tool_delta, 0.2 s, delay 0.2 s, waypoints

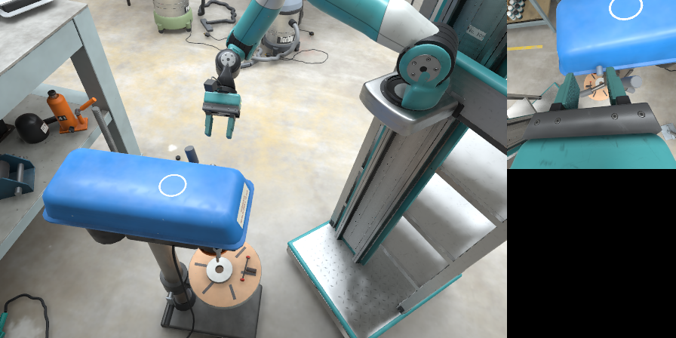R -73 635 627, -11 56 -82, -99 0 13, 46. Camera 1669, 2 78 62, 100 -3 0

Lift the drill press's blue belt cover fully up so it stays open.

R482511520499499501500
